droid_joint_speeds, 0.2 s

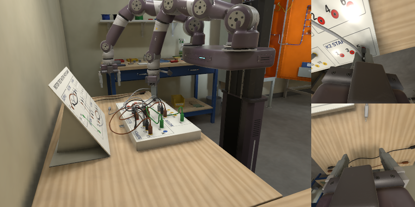R joints 21 58 11 75 -1 35 -113, 514 -365 940, 0 -1 -100, 100 5 0, 94. L joints -58 70 -4 92 0 23 29, 294 -192 887, 0 0 -100, -49 -87 0, 12. Torso joints 836. Base. Camera 635 876 1210, -29 -90 -31, -95 32 -3

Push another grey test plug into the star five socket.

[0.00, 0.01, -0.01, -0.02, 0.00, 0.01, -0.01, 0.00, 0.00, 0.01, 0.00, -0.01, 0.01, 0.01, -0.01, 0.72, 0.000, 0.000, 0.000, 0.00]
